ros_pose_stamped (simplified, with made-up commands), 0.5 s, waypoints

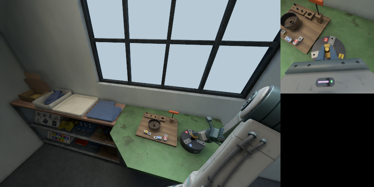R 403 -311 125, 66 9 -75, 14 -99 1, 15. Base. Camera 12 136 735, 84 -13 -53, -15 -99 0
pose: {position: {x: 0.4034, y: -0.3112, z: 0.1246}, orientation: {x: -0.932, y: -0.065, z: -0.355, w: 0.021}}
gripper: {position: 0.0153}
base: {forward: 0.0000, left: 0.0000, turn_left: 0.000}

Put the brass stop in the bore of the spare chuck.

pose: {position: {x: 0.4031, y: -0.3116, z: 0.1146}, orientation: {x: -0.932, y: -0.065, z: -0.355, w: 0.020}}
gripper: {position: 0.0000}
base: {forward: -0.0004, left: 0.0000, turn_left: 0.000}
